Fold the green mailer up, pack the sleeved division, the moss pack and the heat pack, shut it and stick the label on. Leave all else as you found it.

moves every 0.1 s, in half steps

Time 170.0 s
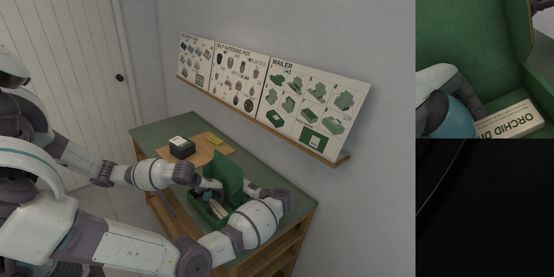C534 R527704438448579532450442564023t521528653i522588654m509555593e485666339 L508710428513598483419500441025t521474654i522414655m509444578e374688458

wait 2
Lt501488498i501511498
Lt500496499i500504499
Lt500501500i500499500
hold
Lt500501500
Lt500501500i500499500
Lt500503500i500497500
Lt500506500i499492500m500501504
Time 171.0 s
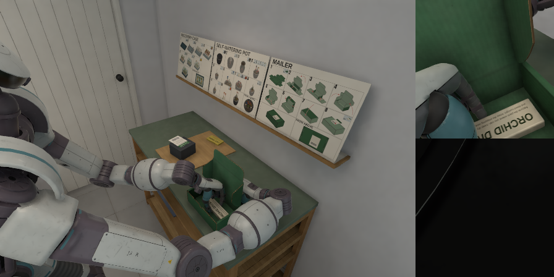C534 R527704438448579532450442564023t521528653i522588654m509555593e485666339 L508711428513598483419500441029t521477654i522411655m509444578e374689458

Lt500504500i499494500m500501507
Lt500501500m500500507
Lt500498500m500500508
Lm500500507
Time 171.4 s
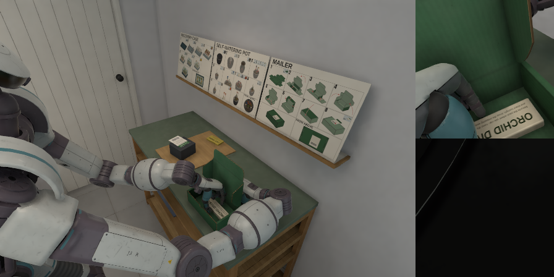C534 R527704438448579532450442564023t521528653i522588654m509555593e485666339 L508711428513598483419500441035t521480654i521405655m509445587e374689458

Li500500499m500500506
hold
hold
Lm500500501
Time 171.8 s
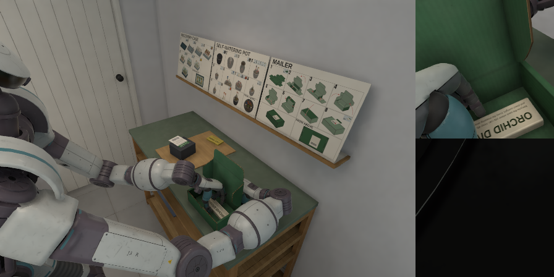C534 R527704438448579532450442564023t521528653i522588654m509555593e485666339 L508711428513598483419500441033t521479654i521405654m509445592e374689458

L500478500
L500436500i500500501
L500404500e534480514
L498402499e538476515
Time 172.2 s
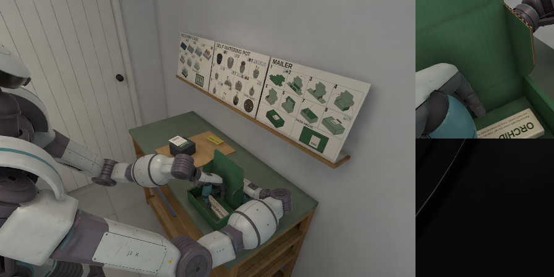C534 R527704438448579532450442564023t521528653i522588654m509555593e485666339 L508700428513598483420500441034t521479654i521405655m509445593e377687459

L492422495i500501500e528482511
L480444490
L460470488
L435486494
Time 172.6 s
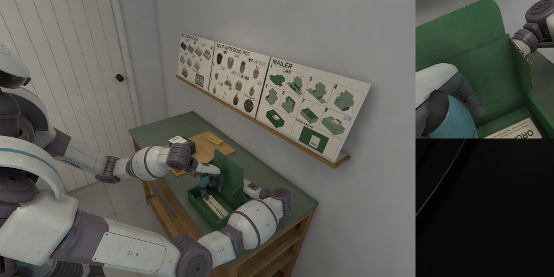C534 R527705438448579532451442564023t521528653i522588654m509555593e485666339 L504688427513598483420500441033t521479654i521405655m509445593e379685461

L414496504
L400498522
L399498539e406504542
L406498561e404492553
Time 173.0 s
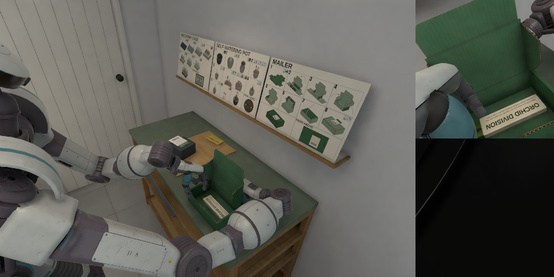C534 R527704438448579532450442564023t521528653i522588654m509555593e485666339 L485687430513598483420501441033t521479654i521405655m509445593e363688466

L417498577e407484556
L425496587e407478556
L432496594e407470556
L439492599e412462555
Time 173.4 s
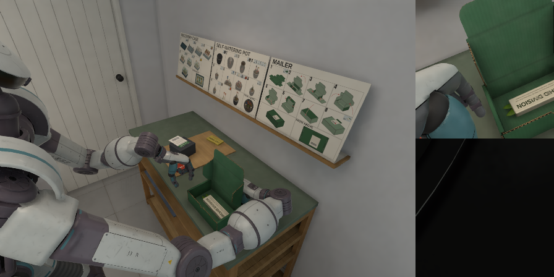C534 R527704438448579532450442564023t521528653i522588654m509555593e485666339 L470686447513598483419501441033t521479654i521405655m509445593e343684477

L451496602e424460551
L473496604501498503500e446462546
L499498604502496504500e477466540
L524494606505494503500e506468535
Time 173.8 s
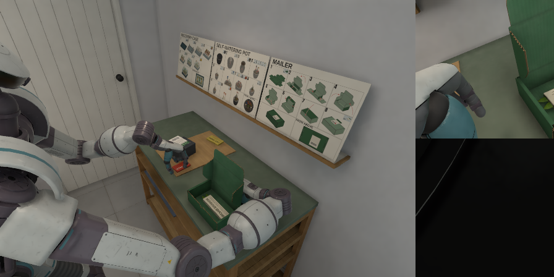C534 R527704438449579532450442564023t521528653i522588654m509555593e485666339 L463685468512598484420500440033t521479654i521405655m509445593e332676487

L538500608506494506500
L544498609507494504500
L545498607505494503500
L545498607505492503500
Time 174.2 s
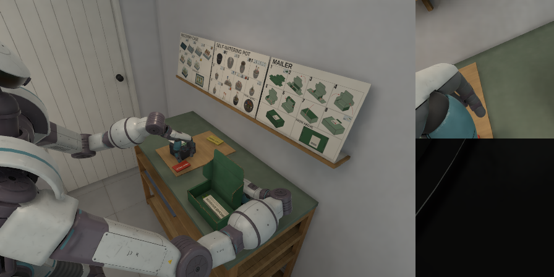C534 R527705438448579532450442564023t521528653i522588654m509555593e485666339 L471685490509599487423499437033t521479654i521405655m509445593e337671493

L545496607507492504500
L545496607507494504500
L545498607508494503500
L545498607508494503500e545470522
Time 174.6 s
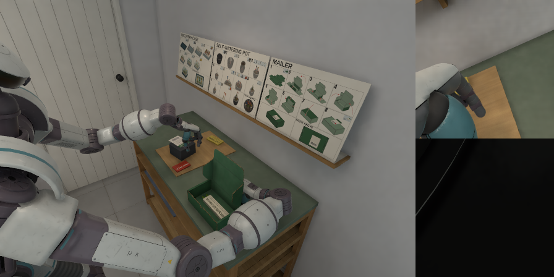C534 R527704438449579532450442564023t521528653i522588654m509555593e485666339 L480684512506599491425498433033t521479654i521405655m509445593e347666497

L543498606508494503500
L544496609508492503500
L545498607507492504500
L545498607507494504500
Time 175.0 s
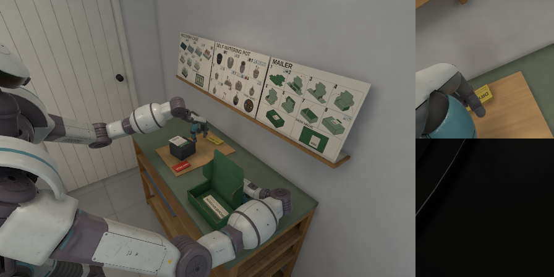C534 R527704438449579532450442564023t521528653i522588654m509555593e484666339 L488683535503600495429498430033t521479654i521405655m509445593e358659501

L544498605508494503500
L544500602508494503500
L536498588506494502500
L528498563506496502500
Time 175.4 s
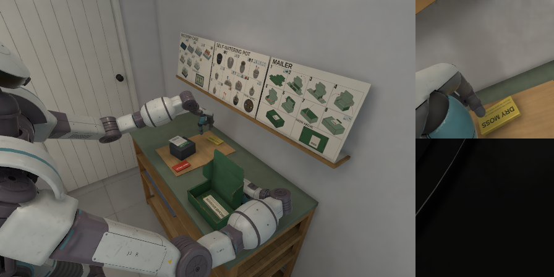C534 R527705438449579532450442564023t521528653i522588654m509555593e485666339 L497683555500600497431498427033t521479654i521405655m509445593e371652502

L517500537
L507500514
L501500503
hold
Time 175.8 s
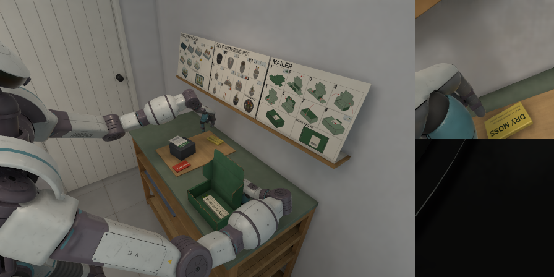C534 R527705438448579532450442564023t521528653i522588654m509555593e485666339 L499683560500600499432499427033t521479654i521405655m509445593e374650503

hold
L531510525t500502500i500497500
L560522548500502500500t500506500i500494500
L565540551t500509500i500491500
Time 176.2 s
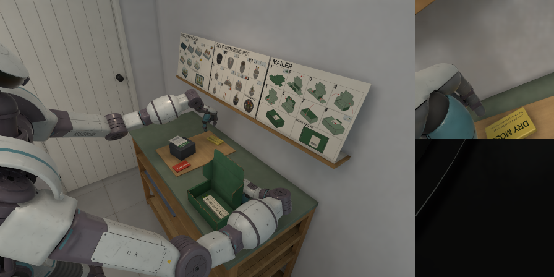C534 R526704438449579532450442564023t521528653i522588654m509555593e484666339 L504685565500600499432499427037t521481654i521403655m509445593e381647502

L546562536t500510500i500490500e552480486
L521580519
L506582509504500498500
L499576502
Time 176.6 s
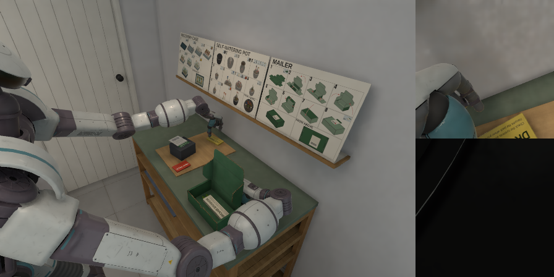C534 R527705438448579532450442564023t521528653i522588654m509555593e485666339 L510699570499600499431499427051t521490654i521393655m509445593e390645498

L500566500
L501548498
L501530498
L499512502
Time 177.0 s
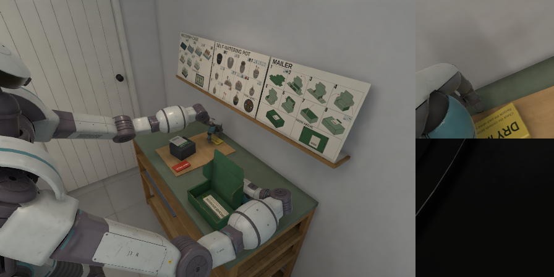C534 R527705438448579532450442564023t521528653i522588654m509555593e485666339 L510710569500600500431500427051t521491654i521393655m509445593e391648496

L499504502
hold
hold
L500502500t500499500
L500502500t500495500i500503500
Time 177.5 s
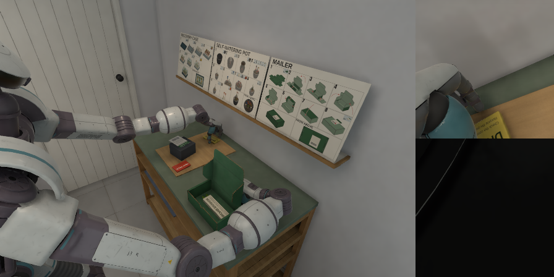C534 R527705438448579532450442564023t521528653i522588654m509555593e485666339 L510710570500600500431500427051t521491654i521393655m509445593e391648496

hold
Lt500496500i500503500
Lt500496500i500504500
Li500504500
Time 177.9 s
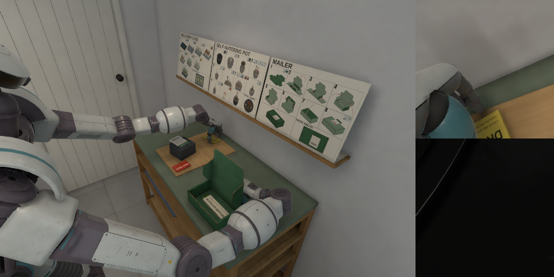C534 R527704438448579532450442564023t521528653i522588654m509555593e485666339 L510710570500600500431500427046t521488654i522397655m509445593e391648496

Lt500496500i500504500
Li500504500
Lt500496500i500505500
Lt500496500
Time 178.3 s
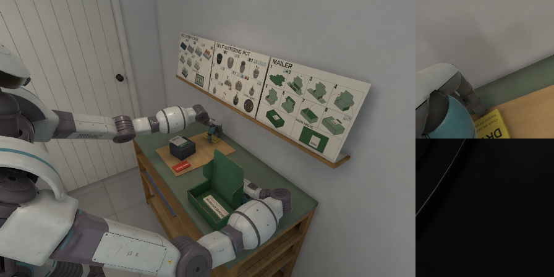C534 R527704438448579532450442564023t521528653i522588654m509555593e485666339 L510710570500600500431500427041t521485654i521401655m509445593e391648496

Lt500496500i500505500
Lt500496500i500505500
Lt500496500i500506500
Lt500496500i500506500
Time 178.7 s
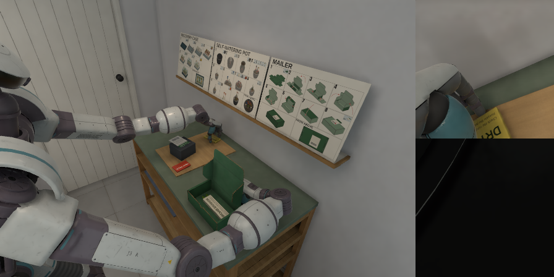C534 R527704438448579532450442564023t521528653i522588654m509555593e485666339 L510710570500600500431500427036t521481654i521405655m509445593e391648496

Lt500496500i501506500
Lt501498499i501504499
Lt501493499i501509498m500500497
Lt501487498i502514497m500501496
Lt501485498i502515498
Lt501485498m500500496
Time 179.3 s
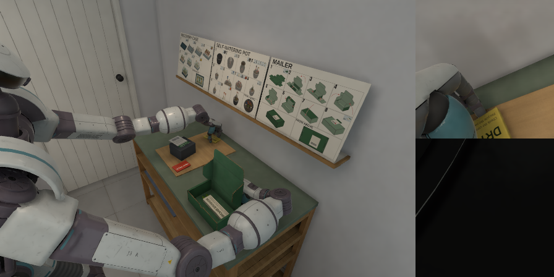C534 R527704438448579532450442564023t521528653i522588654m509555593e485666339 L510710570500600500431500427033t521480653i522408654m509446589e391648496

L500496500m500500496
L500472500m500500496
L500442500m500500496
L500412500
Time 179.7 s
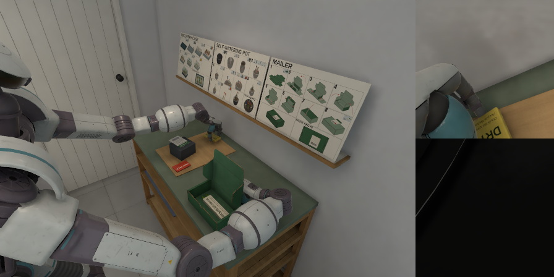C534 R527705438448579532450442564023t521528653i522588654m509555593e485666339 L510705570500600500431500427033t521480653i522408655m509446585e390648497

L495404497m500500496
L482408488
L464424475m500499497e449500527
L443450452497502501500e425518523
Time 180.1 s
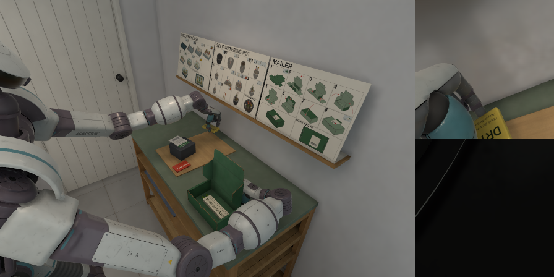C534 R527705438448579532451442564023t521528653i522588654m509555593e485666339 L507686567501600501431501427033t521480653i522408655m509446580e384646501

L432472432e412532515
L435490413497504501500
L443500399499504502500
L454504390498506503500
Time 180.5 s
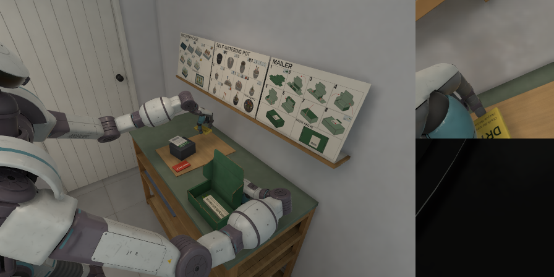C534 R527704438448579532450442564023t521528653i522588654m509555593e484666339 L494682551501600501430502429033t521480653i522408655m509445580e366654503

L458504387496506502500
L460504389496506502500
L458506388497506501500e454526490
L458506388499506502500
